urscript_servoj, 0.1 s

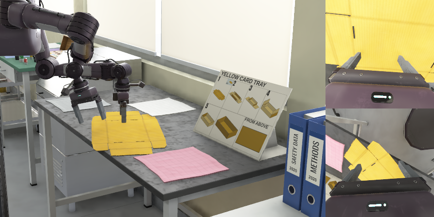R joints 84 37 -121 126 -69 -41 125, 340 -162 914, 29 -10 -95, -75 59 -29, 110. L joints 11 -5 -17 82 -18 -94 35, 481 65 850, 0 0 -100, 0 -100 0, 110. Torso joints 844. Base. Camera 342 -2146 1523, 14 95 -28, 99 -14 0
servoj([1.4618, 0.6505, -2.1164, 2.2017, -1.1984, -0.7242, 2.1761]) # right
rq_move(0) # right
servoj([0.1870, -0.0807, -0.2968, 1.4373, -0.3139, -1.6442, 0.6191]) # left
rq_move(0) # left
set_torso([0.844])
set_base([0.000, 0.000, 0.0000])

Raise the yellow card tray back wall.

servoj([1.4377, 0.5998, -2.1477, 2.1997, -1.1775, -0.8023, 2.0902]) # right
servoj([0.2095, -0.0769, -0.3049, 1.3829, -0.3065, -1.6062, 0.6202]) # left
set_base([0.000, 0.000, -0.0006])
